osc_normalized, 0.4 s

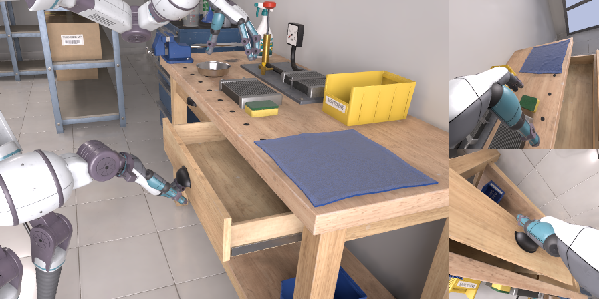R 532 209 801, 49 86 16, -8 22 -97, 0, tips 83 118 99, 33 100 129, 6 105 137. L 546 473 1076, 0 0 -100, -100 0 0, 119, tips 21 14 152, 30 -130 154, 6 -130 154. Camera 1034 -640 1324, -37 82 -43, 91 42 3

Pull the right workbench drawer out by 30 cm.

[-0.284, -0.282, 0.002, 0.000, 0.000, 0.000, 1.00, 0.000, 0.000, 0.000, 0.000, 0.000, 0.000, 0.007, 0.003, 0.005, 0.000, 0.001, 0.000, 0.000, 0.000, 0.000, -1.00, 0.000, 0.000, 0.000, 0.000, 0.000, 0.000, 0.000, 0.000, 0.000]
